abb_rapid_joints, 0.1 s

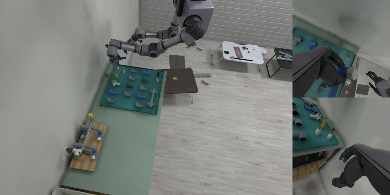R joints -1 -1 96 12 -60 -23, 469 -229 80, 0 0 -100, 94 33 0, 62, tips 15 8 125, 24 85 126, 5 86 125, -11 40 66, -27 38 59. L joints 43 -13 59 17 -101 56, 585 31 247, -47 -72 -51, -54 -23 81, 26, tips 10 -27 123, 22 -66 126, 5 -70 127, -12 -43 55, -28 -41 50. Torso joints 586. Base. Camera 498 1283 1428, -8 -57 -82, -99 10 3
T_ROB_R: MoveAbsJ [-1.0,-1.1,95.7,12.4,-60.0,-22.6], vmax, fine, tool0;
T_ROB_R: g_MoveTo 61.8;
T_ROB_R: Set_thumb [15.2,8.4,124.6];
T_ROB_R: Set_index [23.9,84.9,125.7];
T_ROB_R: Set_middle [5.0,85.5,125.1];
T_ROB_R: Set_ring [-11.3,39.8,65.7];
T_ROB_R: Set_little [-27.1,37.7,59.5];
T_ROB_L: MoveAbsJ [43.4,-13.1,58.9,17.1,-101.3,56.4], vmax, fine, tool0;
T_ROB_L: g_MoveTo 26.4;
T_ROB_L: Set_thumb [9.8,-26.7,123.2];
T_ROB_L: Set_index [22.1,-65.8,125.8];
T_ROB_L: Set_middle [5.0,-70.3,126.7];
T_ROB_L: Set_ring [-11.8,-42.8,55.4];
T_ROB_L: Set_little [-27.8,-40.6,50.4];
Set_torso [586.3];
Set_base [0.0,0.0,0.0];

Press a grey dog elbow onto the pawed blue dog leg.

T_ROB_R: MoveAbsJ [-1.1,-1.7,95.7,12.0,-59.9,-22.7], vmax, fine, tool0;
T_ROB_R: g_MoveTo 61.9;
T_ROB_R: Set_thumb [15.4,8.6,124.6];
T_ROB_R: Set_index [24.2,85.0,125.7];
T_ROB_R: Set_middle [5.0,86.0,125.0];
T_ROB_R: Set_ring [-11.4,40.2,65.4];
T_ROB_R: Set_little [-27.1,37.5,59.0];
T_ROB_L: MoveAbsJ [43.0,-12.8,59.5,17.1,-101.8,56.3], vmax, fine, tool0;
T_ROB_L: g_MoveTo 11.0;
T_ROB_L: Set_thumb [13.0,-44.1,118.5];
T_ROB_L: Set_index [22.1,-57.8,123.1];
T_ROB_L: Set_middle [5.0,-60.0,123.4];
T_ROB_L: Set_ring [-11.8,-42.9,55.3];
T_ROB_L: Set_little [-27.6,-40.6,50.4];
Set_base [-3.3,6.4,1.1];
